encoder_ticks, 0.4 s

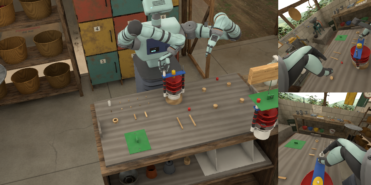R joints 135 29 -102 108 -121 135 -20, 403 -63 261, 57 -15 -81, -27 -96 -1, 4, tips 14 27 104, 13 52 105, 5 37 56. L joints 76 68 -23 105 134 -108 66, 455 187 361, -13 -23 -96, -85 52 0, 20, tips 12 -17 104, 13 -62 105, 6 -37 62. Torso joints 270. Base. Camera 1873 -493 1306, -78 14 -62, 24 97 -8
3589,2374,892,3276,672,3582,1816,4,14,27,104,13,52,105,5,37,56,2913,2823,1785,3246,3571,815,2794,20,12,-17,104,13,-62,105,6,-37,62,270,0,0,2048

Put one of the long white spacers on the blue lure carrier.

3589,2374,892,3277,673,3582,1818,7,14,25,104,13,54,105,5,37,56,2913,2823,1785,3247,3571,815,2794,20,13,-17,104,13,-62,105,6,-37,62,270,0,0,2048
